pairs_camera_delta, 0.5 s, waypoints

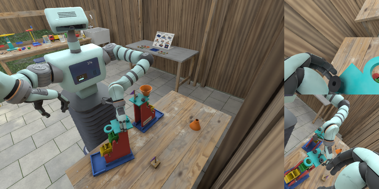R -295 58 454, -6 78 62, 75 -38 54, 34, tips 13 16 104, 20 63 105, 6 62 105. L -108 175 721, 1 81 59, -39 -54 75, 39, tips 13 -14 105, 20 -65 105, 6 -65 105. Base. Camera 867, -3 -81 -59

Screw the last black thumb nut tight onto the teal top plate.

R: position x=-1 y=+0 z=+0 grip=+1 thumb thumb_x=+0 thumb_y=+0 thumb_z=+0 index index_x=+0 index_y=+0 index_z=+0 middle middle_x=+0 middle_y=+0 middle_z=+0 | L: position x=-1 y=+0 z=-1 rotation rx=-1.1 ry=-37.5 rz=-27.7 grip=-18 thumb thumb_x=+0 thumb_y=-9 thumb_z=+0 index index_x=+0 index_y=+10 index_z=+0 middle middle_x=+0 middle_y=+10 middle_z=+0 | base forward=+0 left=+0 turn_left=+0.0
